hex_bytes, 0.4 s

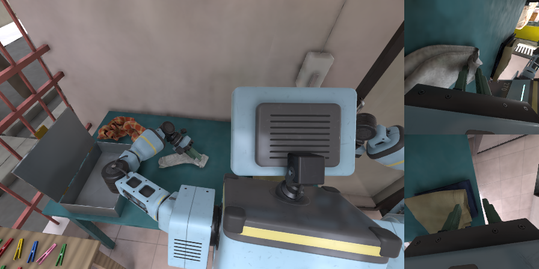R 538 666 463, 0 100 0, 99 0 -13, 49. L -10 815 588, 73 59 -34, 53 -81 -25, 19. Base. Camera 1569, 1 74 68, 100 -2 0

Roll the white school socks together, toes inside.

8008008008008008008D98027886AF8A9805809CA6800800800
